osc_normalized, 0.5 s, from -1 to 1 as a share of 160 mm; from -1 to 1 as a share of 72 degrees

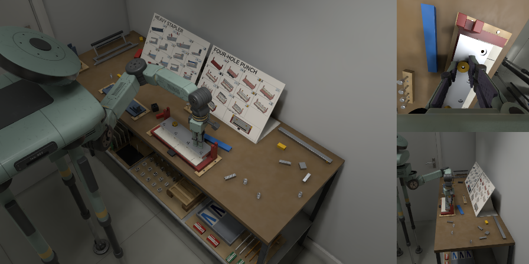R 581 -218 77, 0 0 -100, -95 -30 0, 23. Base. Camera -123 -926 1201, 48 49 -73, 71 -70 0

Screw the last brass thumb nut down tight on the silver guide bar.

[0.000, -0.005, -0.001, 0.000, -0.002, -0.766, 1.00, 0.000, 0.000, 0.000]
